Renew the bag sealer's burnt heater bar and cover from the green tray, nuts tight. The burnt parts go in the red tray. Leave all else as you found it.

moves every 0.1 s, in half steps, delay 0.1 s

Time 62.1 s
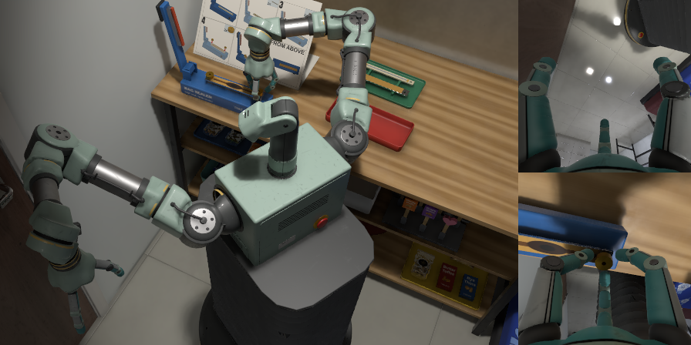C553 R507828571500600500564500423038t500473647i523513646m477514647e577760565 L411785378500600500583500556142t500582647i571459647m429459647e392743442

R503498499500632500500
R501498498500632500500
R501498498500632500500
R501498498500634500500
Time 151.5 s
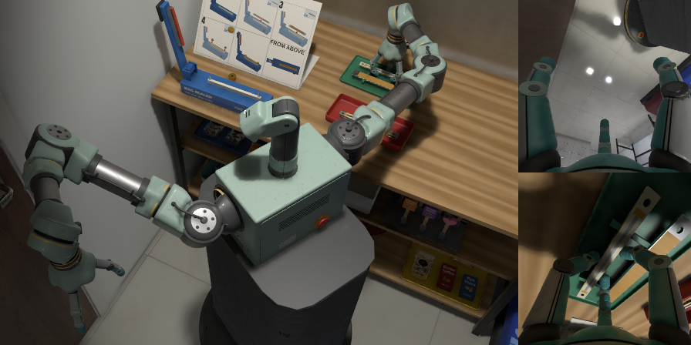C553 R619846612500600500449500414040t500484648i529517647m471517647e627781542 L411785378500600500583500556142t500582647i571459647m429459647e392743442

Rt500508498
Rt500509497m500498499
R501492498t500510496
R501488498t500511495i501497499m499495499
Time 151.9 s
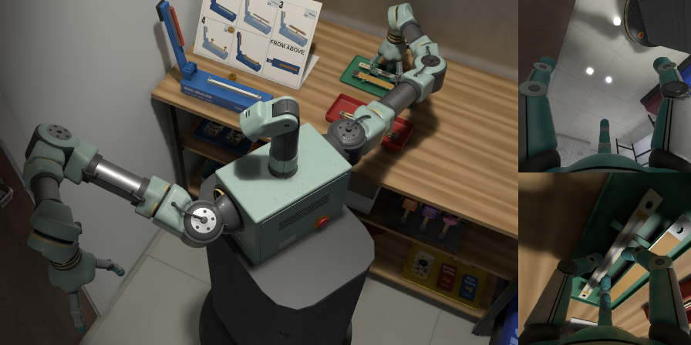C553 R619846612500600500449500414038t500489648i529519647m470519647e627781542 L411785378500600500583500556142t500582647i571459647m429459647e392743442

R499478497t500511494i501495499m500494499
R498470496i500493499m501493499
R488464493
R478462486
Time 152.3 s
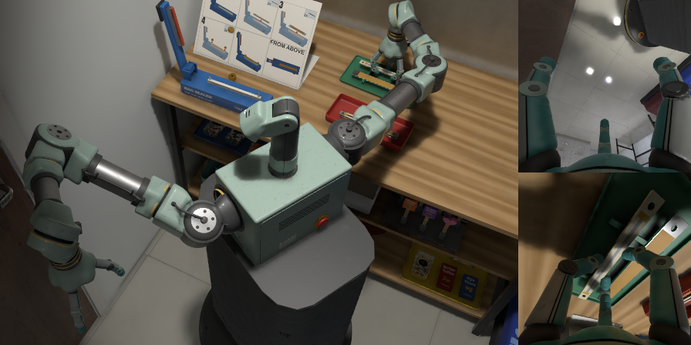C553 R619843612500600500449501414038t500490647i530520646m470519647e627780541 L411785378500600500583500556142t500582647i571459647m429459647e392743442

R450462474501498498500
R427462462503498499500
R404468450504498498500
R391472444
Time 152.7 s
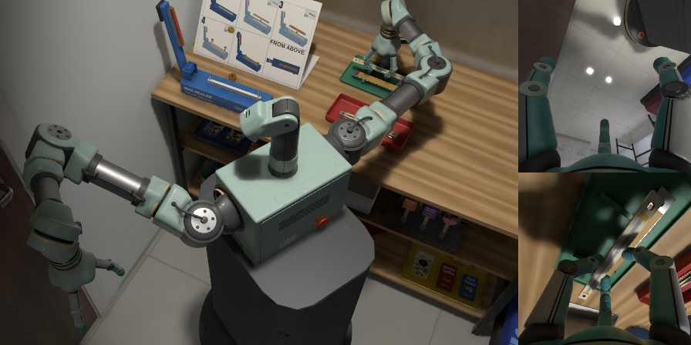C553 R608836606501600502450502414038t500490647i529520646m470519647e630780538 L411785378500600500583500556142t500582647i571459647m429459647e392743442

R381476441503498499500
R379476441503498499500
R377476445
R376476449503498499500e471486532 Le501502503
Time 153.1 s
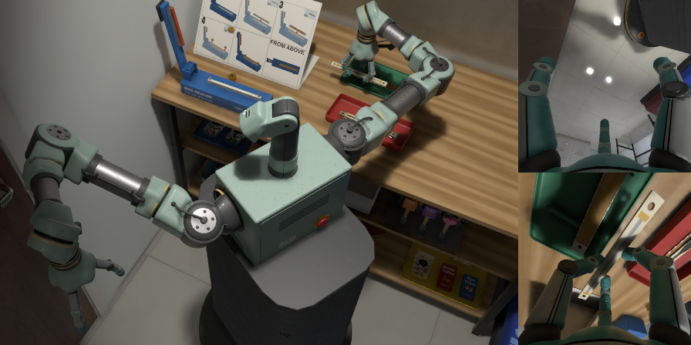C553 R589833597502600504451505413038t500490647i529520646m470519647e630779538 L411785378500600500583500556142t500582647i571459647m429459647e392743442

R375476455e459478540
R373474459503498499500e449474548
R371472465503498499500e437478555
R372472468
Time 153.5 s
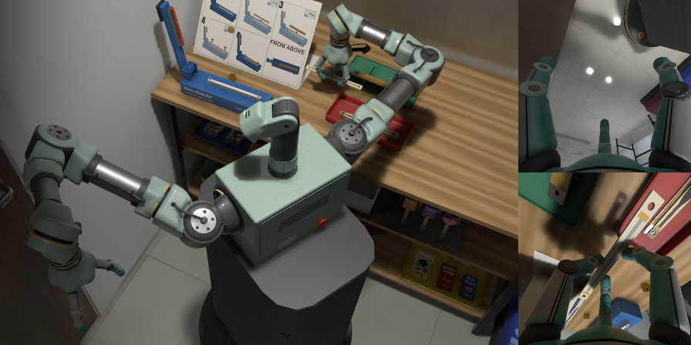C553 R567829590503600506452507413038t500490647i529520646m470519647e624776544 L411785378500600500583500556142t500582647i571459647m429459647e392743442

R371472472503498499500
R370472474503498499500
R368474477504498500500
R370476478
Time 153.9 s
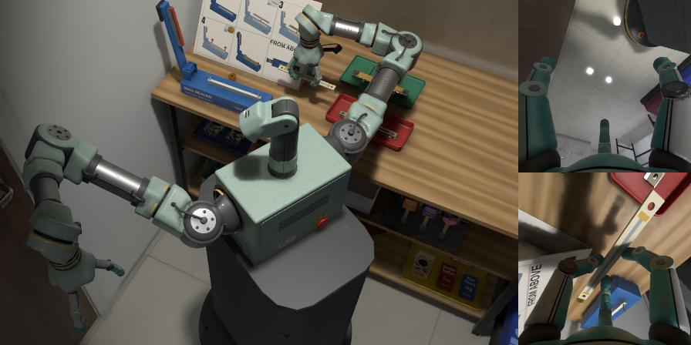C553 R544824585504600508453509412038t500490647i529520646m470519647e609772555 L411785378500600500583500556142t500582647i571459647m429459647e392743442

R369480480504498500500
R368484482
R367490483504498500500
R367494486503498499500
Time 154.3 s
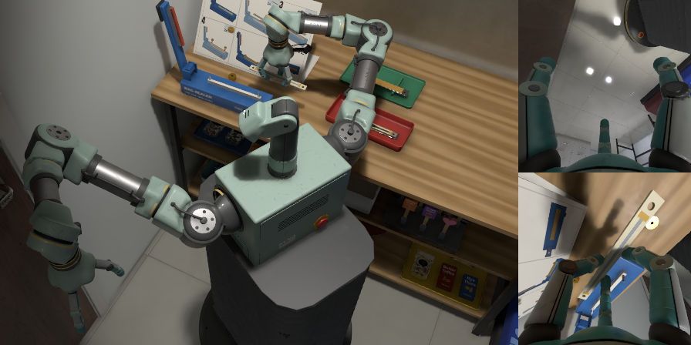C553 R520821582504599510453511412038t500490647i529520646m470519647e589769564 L411785378500600500583500556142t500582647i571459647m429459647e392743442

R367500486503498499500
R372504487504498500500
R390510488504498500500
R411514492
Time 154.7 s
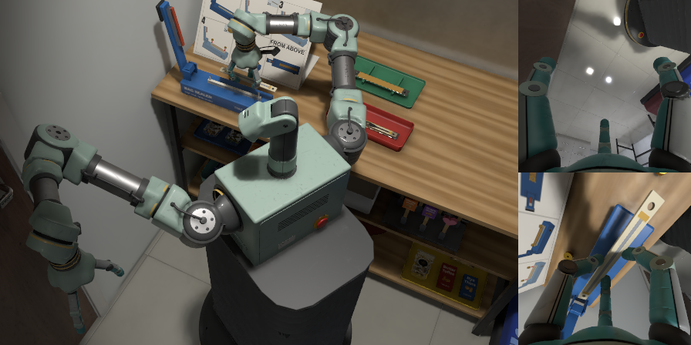C553 R494822579505599513455514412038t500490647i529520646m470519647e561768568 L411785378500600500583500556142t500582647i571459647m429459647e392743442

R444516496
R470516495502500501500
R491510499
hold
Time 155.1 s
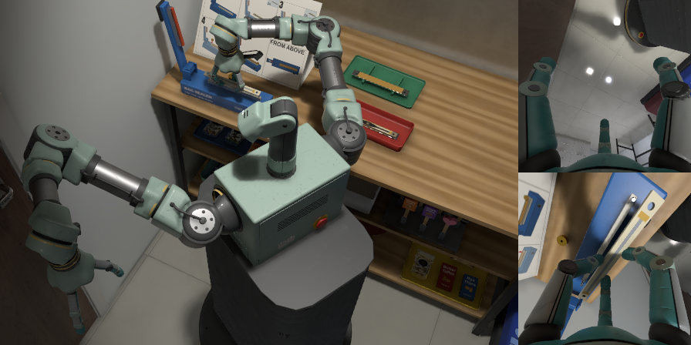C553 R486825579505599513455514412038t500490647i529520646m470519647e553769568 L411785378500600500583500556142t500582647i571459647m429459647e392743442

R503498499
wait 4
R504498500
hold
R504498500
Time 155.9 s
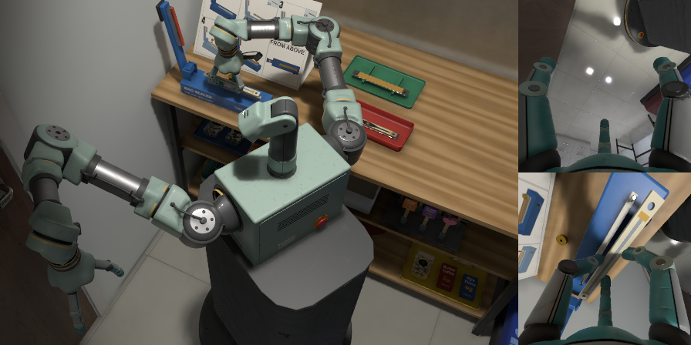C553 R485825579505599514455515412038t500490647i529520646m470519647e553770568 L411785378500600500583500556142t500582647i571459647m429459647e392743442

hold
hold
R507500504
R510502511501498498500
R512504515
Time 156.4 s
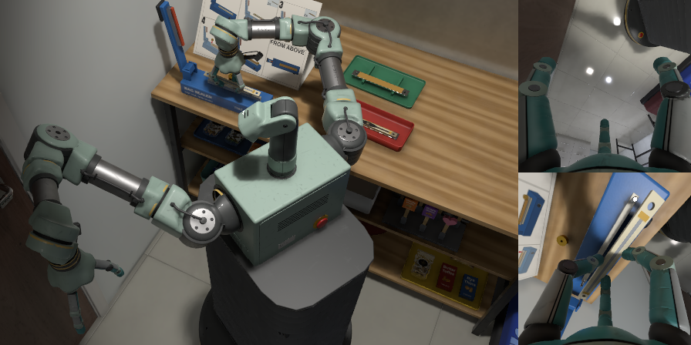C553 R486825579505599514455515412038t500490647i529520646m470519647e553770568 L411785378500600500583500556142t500582647i571459647m429459647e392743442

R509506515501496498500
R507506511
R507506507
R505506503
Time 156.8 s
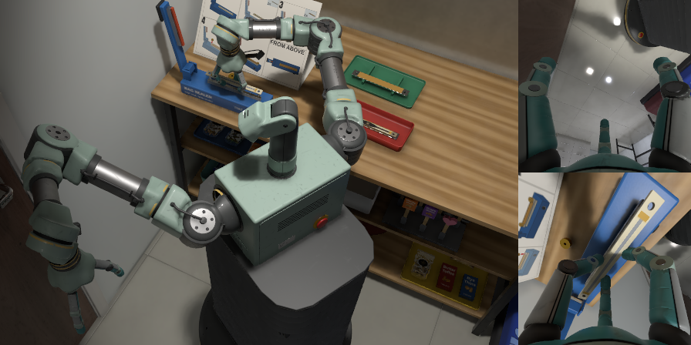C553 R487827582506599514457515411038t500490647i529520646m470519647e554770568 L411785378500600500583500556142t500582647i571459647m429459647e392743442

R504506500
R503508499
R501506498
hold
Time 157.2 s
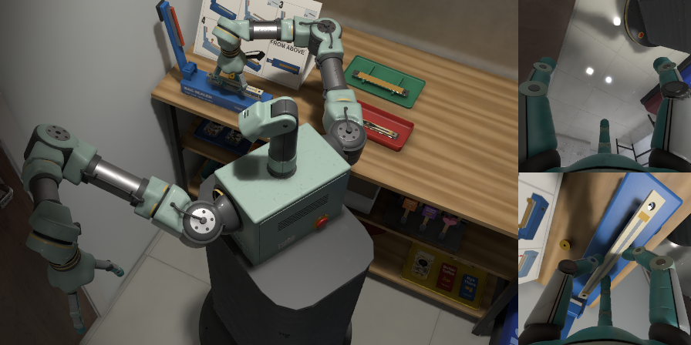C553 R488828582506599514457515411038t500490647i529519646m470519647e555771568 L411785378500600500583500556142t500582647i571459647m429459647e392743442

hold
hold
hold
R504502498
R504506498
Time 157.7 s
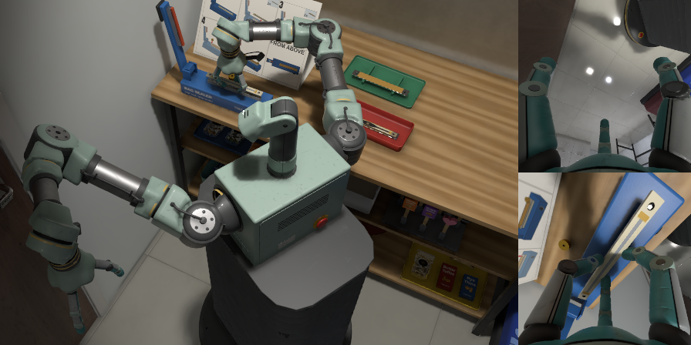C553 R487829582506599514457515411038t500490647i529520646m470519647e554772568 L411785378500600500583500556142t500582647i571459647m429459647e392743442

R503510499
R503512499
R503514499
R504514498
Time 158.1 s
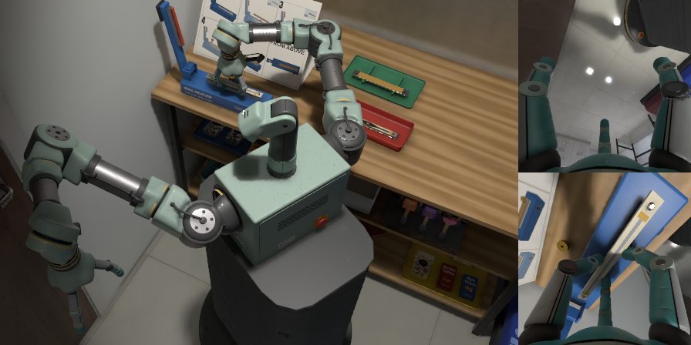C553 R487831582506599514457515411038t500490647i529520647m470519647e555773568 L411785378500600500583500556142t500582647i571459647m429459647e392743442

R504510498
R504506498
R503504499
hold
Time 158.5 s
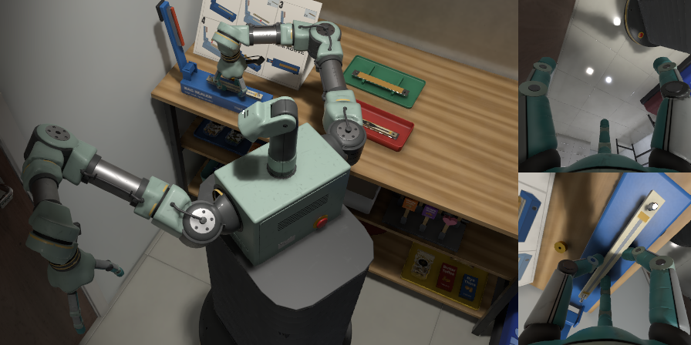C553 R487833582506599514457515411038t500490647i529519646m470519647e555774569 L411785378500600500583500556142t500582647i571459647m429459647e392743442

hold
hold
R503500499t500501500i500499500m501497500
R503498499t500499500i499500500m500500501
Rt500499500i501501500m499501500
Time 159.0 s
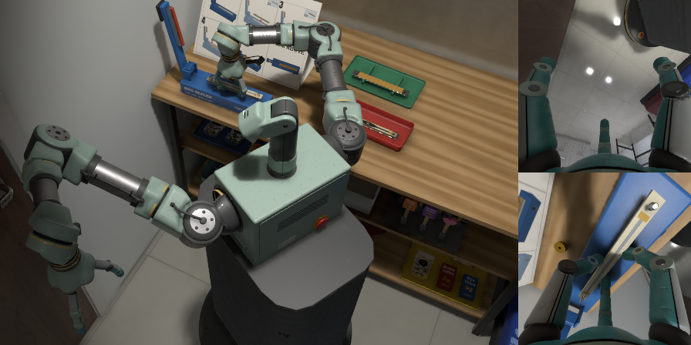C553 R487833582506599514457515411038t500490647i529519646m470519647e555775569 L411785378500600500583500556142t500582647i571459647m429459647e392743442

Rt500498499i503501500m497501500
R504498498t500497499i505502500m496502499
R502496497t500488500i508503500m492503500
R502488497t500474500i513506500m487506500
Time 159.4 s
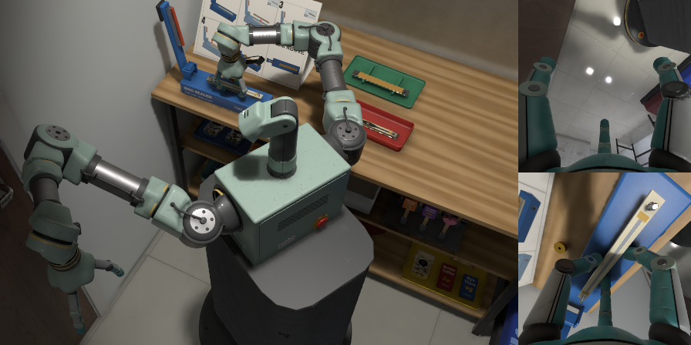C553 R488833582506599514457515411043t500487647i531521646m468521647e555775569 L411785378500600500583500556142t500582647i571459647m429459647e392743442

R501478498i509503500m491504500
R501466498i504501500m497501500
R503458499i498498500m502498500
R514460500i496497500m505496500
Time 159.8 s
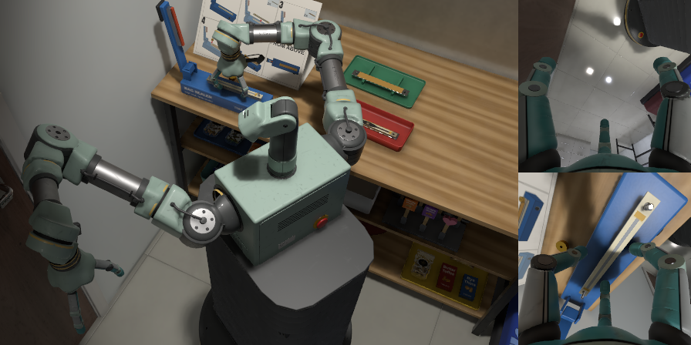C553 R487830582506599514457516411074t500462647i541525646m458525647e555773568 L411785378500600500583500556142t500582647i571459647m429459647e392743442

R531466503i495496500m506496500
R560476506497502501500i495496500m506496500
R587480511
R611488515496504502500
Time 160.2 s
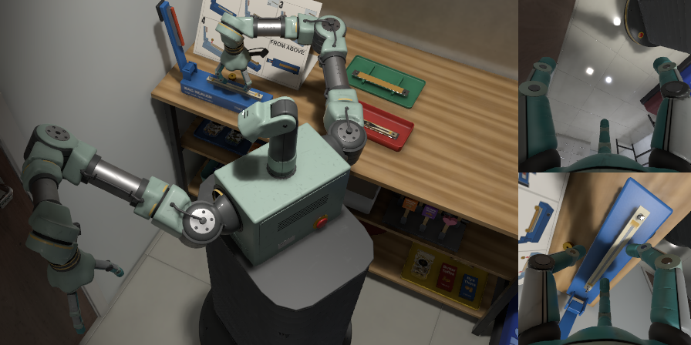C553 R494824582506599514456515411065t500461647i536521647m464521647e563769568 L411785378500600500583500556142t500582647i571459647m429459647e392743442

R624494516496502502500
R632498516496504502500i499500500
R633500517496502502500
R633502517494502501500
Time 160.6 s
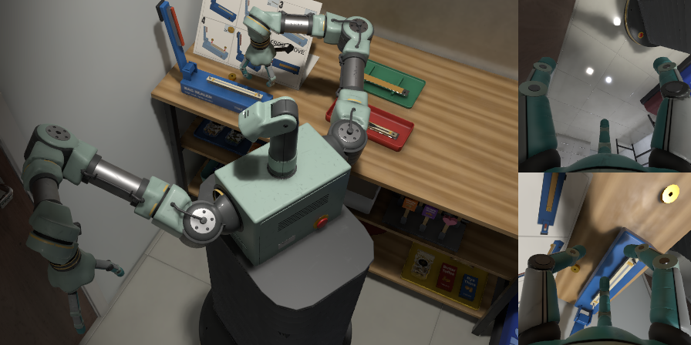C553 R512823585504599512455513412063t500461647i535520647m466520647e579769567 L411785378500600500583500556142t500582647i571459647m429459647e392743442

R632504516494502501500
R633506514
R632506511497504501500
R632508511497504501500
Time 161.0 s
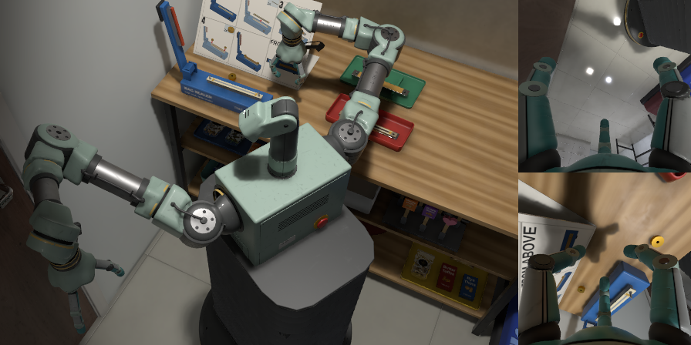C553 R536824588503600509454510412063t500461647i534520647m466520647e600771560 L411785378500600500583500556142t500582647i571459647m429459647e392743442

R631510513494504501500
R631512513494502501500
R630514514494502501500
R630514514497502501500
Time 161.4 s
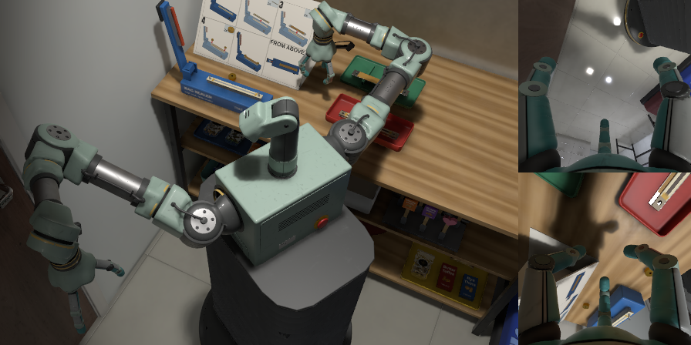C553 R559826591502600506452507413063t500461647i534520647m466520647e617775550 L411785378500600500583500556142t500582647i571459647m429459647e392743442

R630516517497504501500
R630516517497504501500
R629518519496502500500
R628520521496502500500
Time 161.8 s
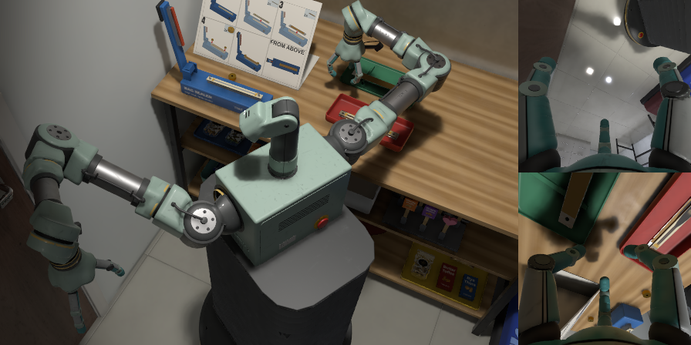C553 R583829594501600504450504414063t500461647i534520647m466520647e629778539 L411785378500600500583500556142t500582647i571459647m429459647e392743442

R625522523497502501500
R608524520497502501500
R585526515497502501500
R552524507
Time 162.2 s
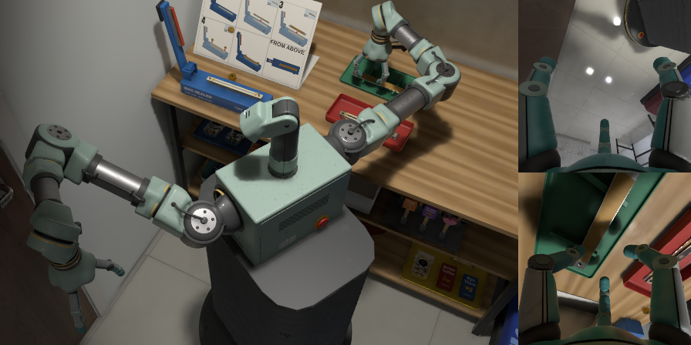C553 R605834598500600501449501414063t500461647i534520647m466520647e634780533 L411785378500600500583500556142t500582647i571459647m429459647e392743442

R528518503500502500500
R510510499
hold
hold
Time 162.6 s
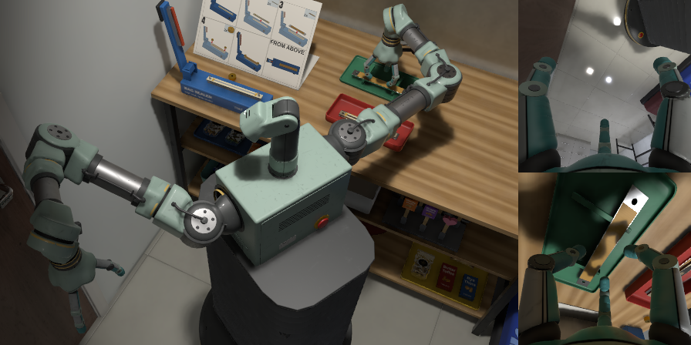C553 R612838599500600500448500414063t500461647i534520647m466520647e635781532 L411785378500600500583500556142t500582647i571459647m429459647e392743442

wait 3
R498496499
R497496498
hold
hold
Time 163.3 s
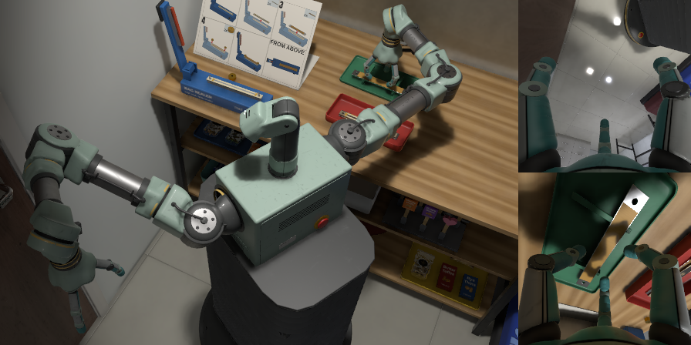C553 R612838599500600500448500415063t500461647i534520647m466520647e635781532 L411785378500600500583500556142t500582647i571459647m429459647e392743442

hold
R499508497
R498522499
R499534497
R498534499
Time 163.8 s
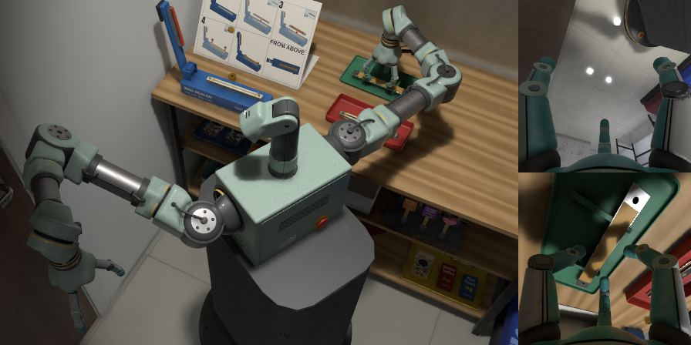C553 R612840599500600500448500414063t500461647i534520647m466520647e635781532 L411785378500600500583500556142t500582647i571459647m429459647e392743442

R499526497
R499516497
hold
R499502497
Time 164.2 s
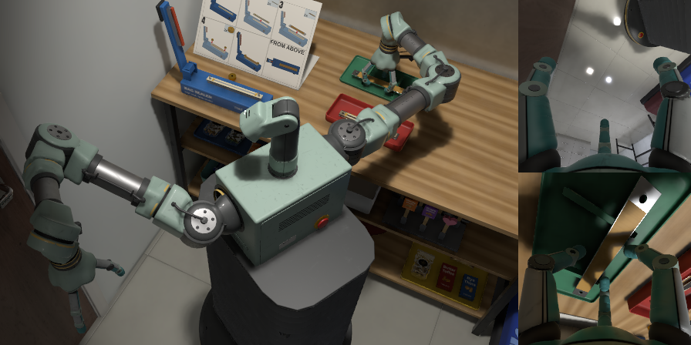C553 R611845599500600500448500414063t500461647i534520647m466520647e634781533 L411785378500600500583500556142t500582647i571459647m429459647e392743442

R499498497
hold
hold
Rt500507500
Rt500503502
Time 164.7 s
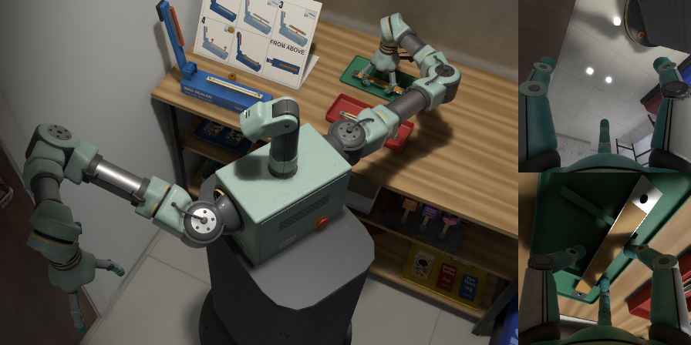C553 R611846599500600500448500415063t500461647i534520647m466520647e634782533 L411785378500600500583500556142t500582647i571459647m429459647e392743442

Rt500504502
Rt500504502
Rt500506500
Rt500507500
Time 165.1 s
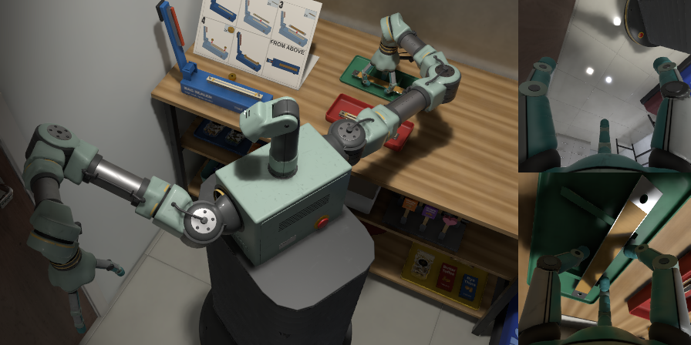C553 R611846599500600500448500415059t500467649i534520647m466520647e634782533 L411785378500600500583500556142t500582647i571459647m429459647e392743442

Rt500508499
Rt500508499
Rt500508499
Rt500508499
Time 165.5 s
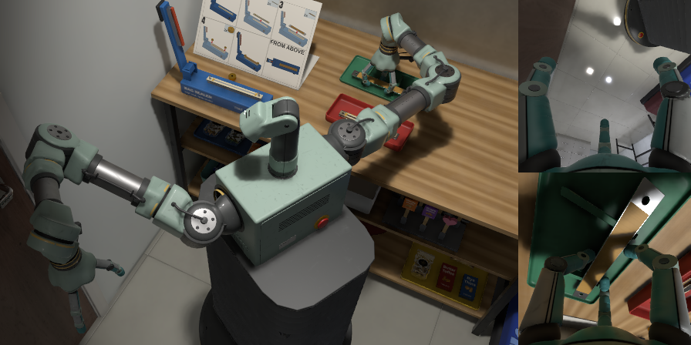C553 R612846599500600500448500415053t500476648i534520647m466520647e634782533 L411785378500600500583500556142t500582647i571459647m429459647e392743442

Rt500508498
Rt500510497i500499500
Rt500511495i500497500m500498499
Rt500512495i500495500m500496499
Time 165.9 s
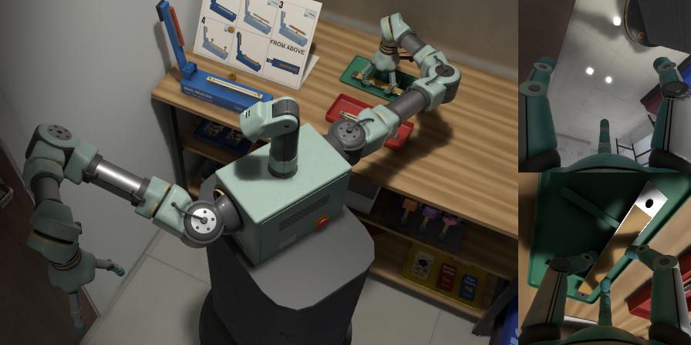C553 R612846599500600500448500415050t500482647i534522647m466522647e634782533 L411785378500600500583500556142t500582647i571459647m429459647e392743442

R499492497t500511495i499493500m500494499
R499488497t500510495i498492499m501493499
R499478497i497492499m503492499
R499470497
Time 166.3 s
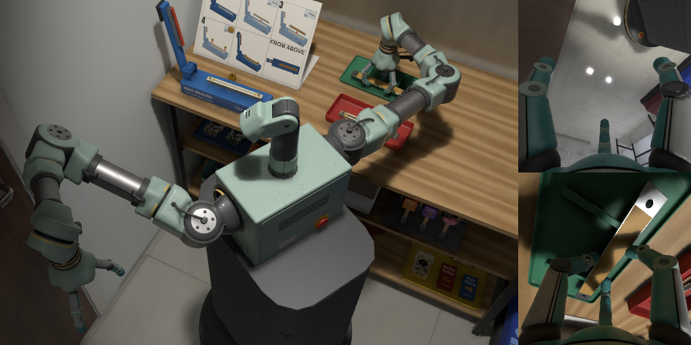C553 R611845599500600500448500415050t500483647i534522647m466522646e634781533 L411785378500600500583500556142t500582647i571459647m429459647e392743442

R490462496
R477458491500498500500
R451456484
R426458475
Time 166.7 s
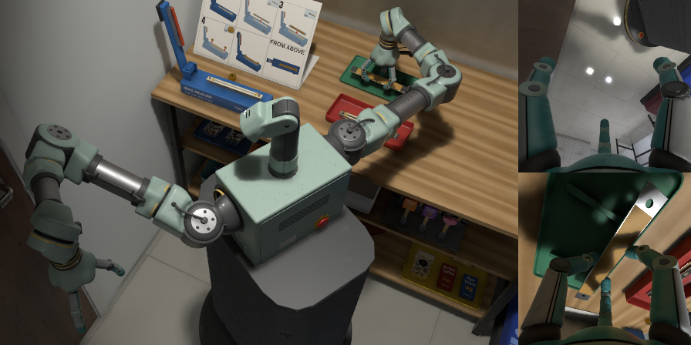C553 R609839598500600500449500414049t500483646i534522647m466522646e635781532 L411785378500600500583500556142t500582647i571459647m429459647e392743442

R398462467498498499500
R382466460
R373470459498496499500
R371472462e462482542 Le500502504
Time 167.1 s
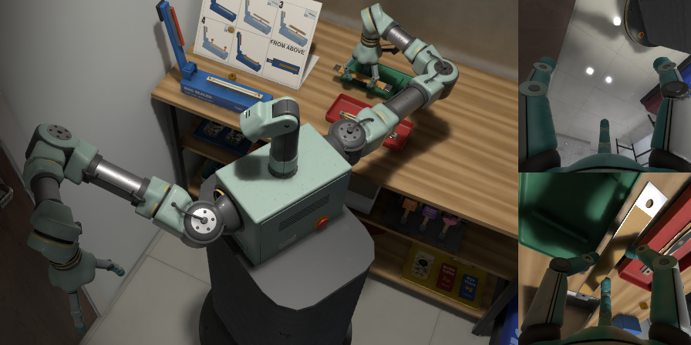C553 R591833593501600500450500414049t500483646i534522647m466522646e632780535 L411785378500600500583500556142t500582647i571459647m429459647e392743442

R370474467500496500500e452476550
R369474468
R368478470
R367478472499498502500
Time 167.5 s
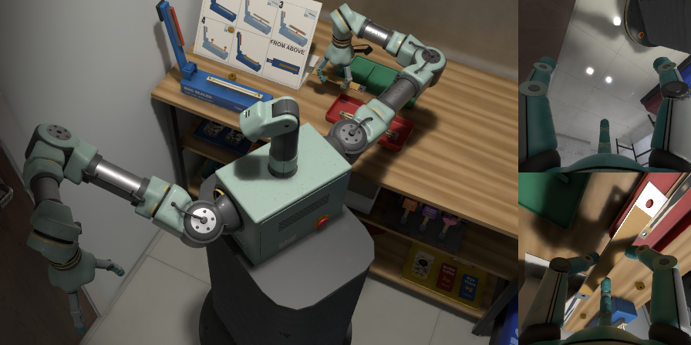C553 R568829587501600500451501413049t500483646i534522647m466522646e625776544 L411785378500600500583500556142t500582647i571459647m429459647e392743442

R367478476499496502500
R365480478
R366480481500496500500
R366482481
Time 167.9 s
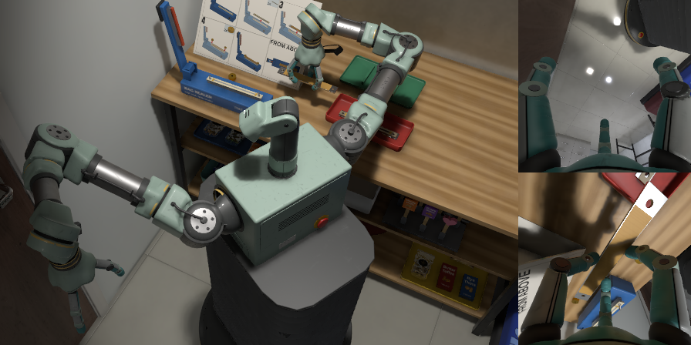C553 R544826583501600500453500412049t500483646i534522647m466522646e610773555 L411785378500600500583500556142t500582647i571459647m429459647e392743442

R367482483500496500500e385478549
R366486485
R366486488
R366488488499498502500
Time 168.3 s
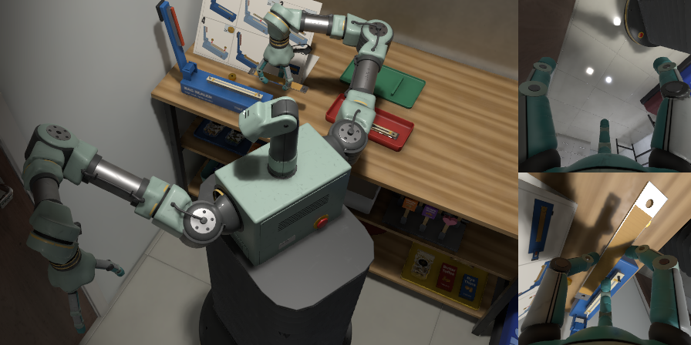C553 R520823580502600500455501411049t500483646i534522647m466522646e590769564 L411785378500600500583500556142t500582647i571459647m429459647e392743442

R365490490499496502500
R368494489
R385500492
R408506493502498501500
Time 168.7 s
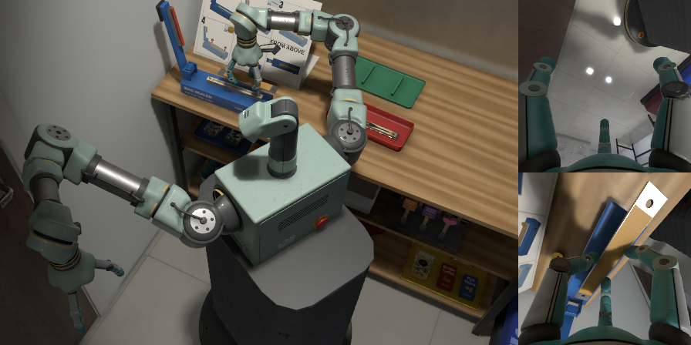C553 R495822578502600499456500410049t500483646i534522647m466522646e567768568 L411785378500600500583500556142t500582647i571459647m429459647e392743442

R441512496
R469512497
R491508499
hold
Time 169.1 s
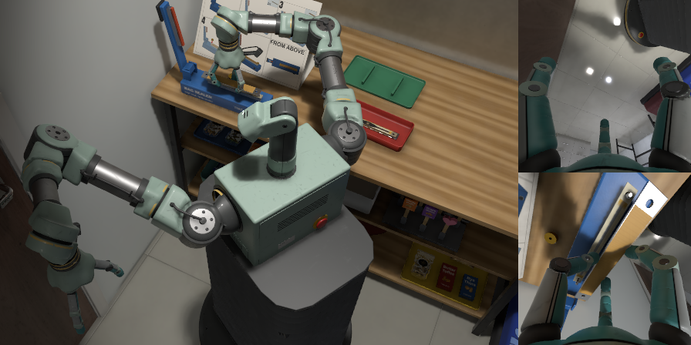C553 R484825578502600499457500410049t500483646i534522647m466522646e553769568 L411785378500600500583500556142t500582647i571459647m429459647e392743442

R503498499
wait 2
R503498499
hold
R504500500
R507500500
hold
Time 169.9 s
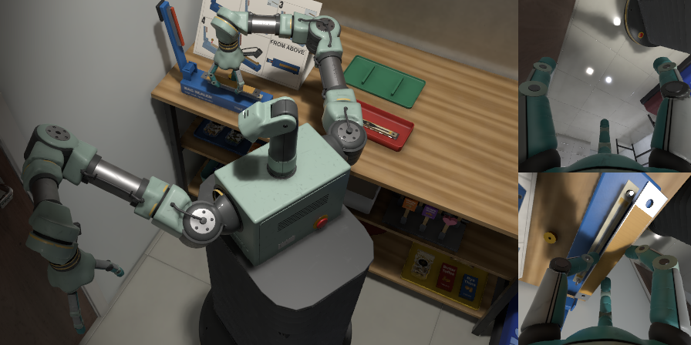C553 R484825578502600499457500410049t500483646i534522647m466522646e553769568 L411785378500600500583500556142t500582647i571459647m429459647e392743442

hold
hold
R503498507
R508500514
R510502518
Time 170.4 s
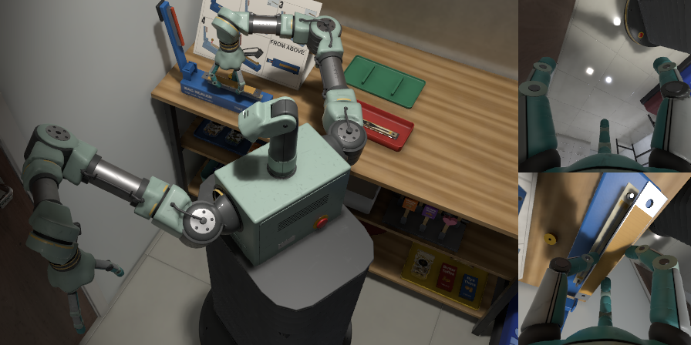C553 R485825578502600499457500410049t500483646i534522647m466522646e554769568 L411785378500600500583500556142t500582647i571459647m429459647e392743442

R512504519
R509506512
R506506509
R505506503
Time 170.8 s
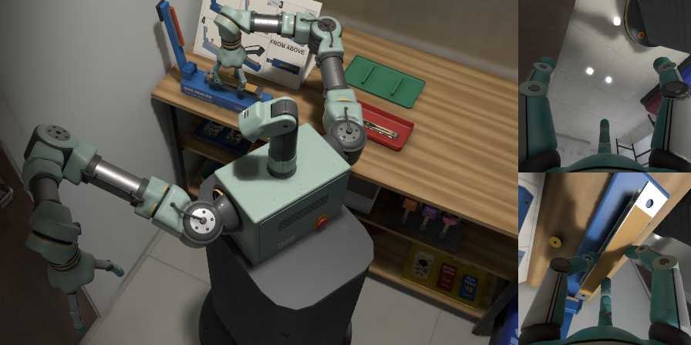C553 R486826582502600499457500410049t500483646i534522647m466522646e555770568 L411785378500600500583500556142t500582647i571459647m429459647e392743442

R503506502
R503506499
R503506499
hold
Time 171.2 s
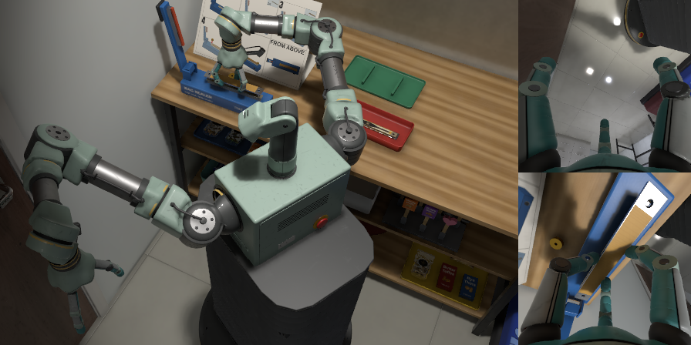C553 R487828582502600499457500410049t500483646i534522647m466522646e555771568 L411785378500600500583500556142t500582647i571459647m429459647e392743442

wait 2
R501496498
R502494497500502500500
R502492497
R504494498
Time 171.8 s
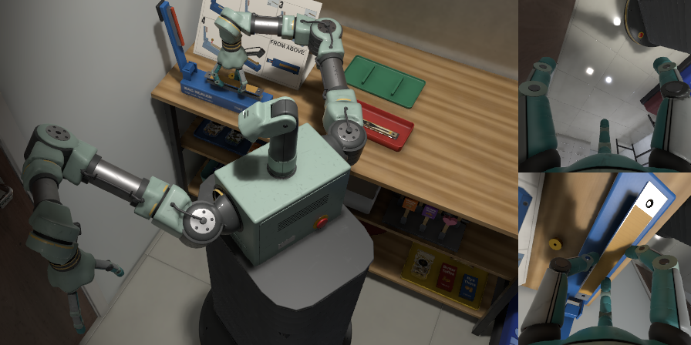C553 R487828582502600499457500410049t500483646i534522647m466522646e555771568 L411785378500600500583500556142t500582647i571459647m429459647e392743442

R503498499
R503502499
R503504499
R503504499
